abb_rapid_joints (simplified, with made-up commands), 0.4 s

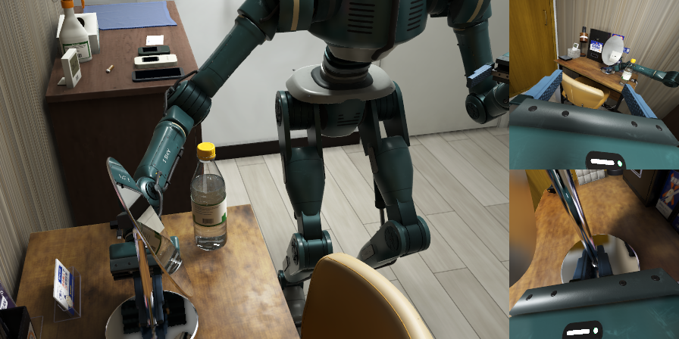R joints 20 47 -3 59 -98 29 -43, 600 -573 38, 89 -1 -46, -1 -100 0, 13. L joints 9 18 3 132 -101 66 -34, 422 100 279, 49 -87 -7, -87 -48 -5, 110. Torso joints 322. Camera 1169 -540 670, -82 19 -55, 22 98 0
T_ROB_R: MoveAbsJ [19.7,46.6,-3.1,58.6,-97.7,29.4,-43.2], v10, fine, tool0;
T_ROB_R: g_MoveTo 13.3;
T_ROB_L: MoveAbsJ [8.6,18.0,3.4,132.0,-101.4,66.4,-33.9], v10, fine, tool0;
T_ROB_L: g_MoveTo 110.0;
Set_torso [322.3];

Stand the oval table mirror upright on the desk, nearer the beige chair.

T_ROB_R: MoveAbsJ [20.2,46.2,-2.9,57.6,-96.5,30.0,-45.2], v10, fine, tool0;
T_ROB_R: g_MoveTo 34.2;
T_ROB_L: MoveAbsJ [8.6,18.0,3.3,132.0,-101.4,66.4,-34.0], v10, fine, tool0;
